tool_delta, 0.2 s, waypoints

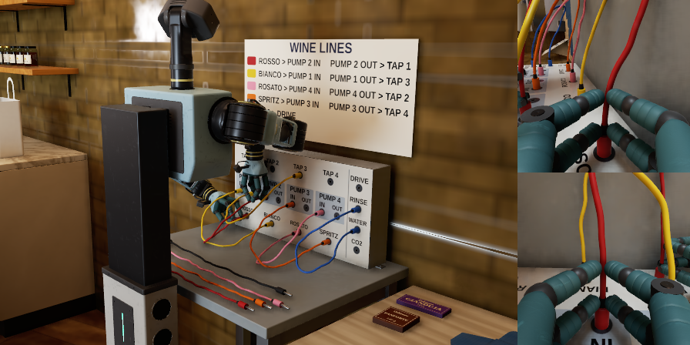R -10 514 1996, 1 100 2, -70 0 71, 1, tips 19 -9 131, 19 8 131, -19 9 131, -19 -11 131. L -80 608 2074, 63 34 -70, -24 94 24, 1, tips 19 10 129, 19 -7 129, -19 -9 130, -19 11 130. Base. Camera 663, 0 21 98, 100 -1 0

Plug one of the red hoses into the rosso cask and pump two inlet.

R506500491500500500514t500494500i500508500m500507500r500496500 L506499490499500500514t500506502i500492503m500492501r500505501 B501500499
